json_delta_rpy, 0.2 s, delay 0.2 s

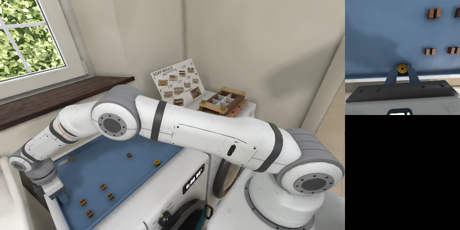R 632 432 870, -1 -1 -100, -100 -7 1, 27. Base. Camera 78 351 1424, 61 -57 -54, -71 -70 -7

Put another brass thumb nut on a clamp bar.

{"arm": {"position": {"x": 0.1, "y": -1.0, "z": 15.4}, "grip": 0.00}}
